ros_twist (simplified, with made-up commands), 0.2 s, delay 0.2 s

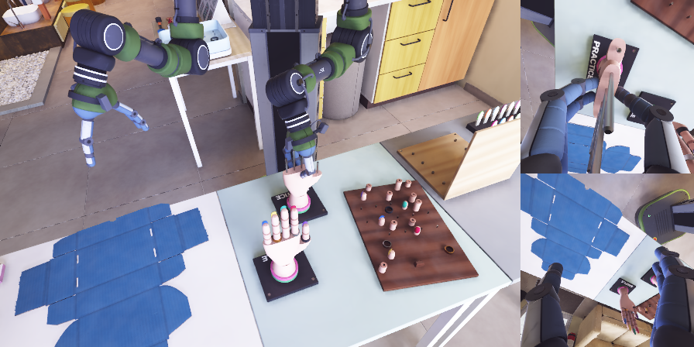R 566 -269 352, -1 0 -100, -94 35 0, 126, tips 0 -75 146, 12 74 147, -12 74 147. L 412 132 165, -5 -4 -100, 74 67 -7, 21, tips 0 18 144, 12 -19 146, -12 -23 146. Base. Camera 1031 237 792, -67 -24 -71, -24 97 -10

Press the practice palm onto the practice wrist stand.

right_twist: {linear: {x: -0.002, y: -0.001, z: 0.001}, angular: {x: 0.00, y: 0.00, z: 0.00}}
right_gripper: {position: 0.126}
right_thumb: {thumb_x: 0.000, thumb_y: 0.000, thumb_z: 0.000}
right_index: {index_x: 0.000, index_y: 0.000, index_z: 0.000}
right_middle: {middle_x: 0.000, middle_y: 0.000, middle_z: 0.000}
left_twist: {linear: {x: -0.002, y: 0.001, z: 0.000}, angular: {x: 0.00, y: 0.00, z: 0.00}}
left_gripper: {position: 0.006}
left_thumb: {thumb_x: 0.000, thumb_y: 0.024, thumb_z: 0.013}
left_index: {index_x: 0.000, index_y: -0.017, index_z: 0.009}
left_middle: {middle_x: 0.000, middle_y: -0.020, middle_z: 0.010}
cmd_vel: {linear: {x: 0.000, y: 0.000}, angular: {z: 0.00}}
